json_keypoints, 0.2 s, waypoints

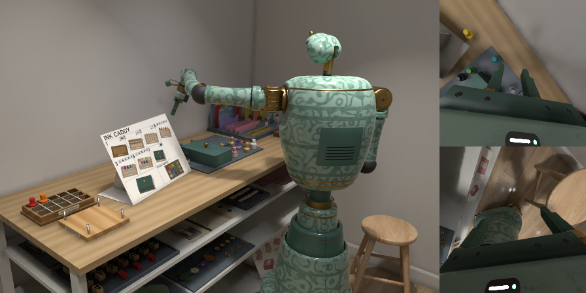R 351 -216 691, 0 0 -100, 0 -100 0, 110. L 460 666 1061, 5 39 -92, 99 -12 0, 36. Base. Camera -1599 661 1573, 94 -11 -32, -11 -99 2
{"right": {"points": [351.1, -215.5, 810.9, 350.7, -150.6, 690.9, 350.7, -280.6, 691.0]}, "left": {"points": [454.5, 618.8, 1171.8, 487.9, 662.3, 1061.4, 432.3, 668.9, 1061.4]}, "base": [0.0, 0.0, 0.000]}

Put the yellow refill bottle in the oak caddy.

{"right": {"points": [351.0, -215.4, 811.0, 350.6, -150.5, 691.0, 350.5, -280.5, 691.1]}, "left": {"points": [445.4, 646.7, 1148.2, 472.0, 700.7, 1040.6, 416.0, 698.9, 1040.5]}, "base": [0.0, -0.1, 0.000]}
